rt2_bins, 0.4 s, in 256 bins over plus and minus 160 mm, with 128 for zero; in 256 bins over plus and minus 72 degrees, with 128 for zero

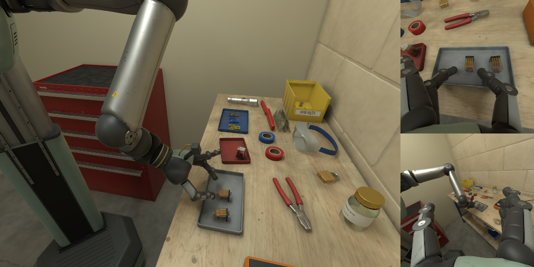R 575 -52 456, -14 99 -7, 97 13 -19, 126, tips 0 -75 145, 23 74 147, 0 74 147, -23 74 147. L 507 462 54, 42 65 -63, 72 -66 -21, 38, tips 0 29 145, 23 -100 132, 0 -27 147, -23 -102 129. Camera 800 240 463, -70 45 -55, 54 84 -1

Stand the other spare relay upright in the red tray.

0 128 129 128 128 128 128 0 128 128 128 128 128 128 128 128 128 128 128 128 139 138 109 128 128 127 209 128 124 128 128 128 128 128 132 128 128 128 128
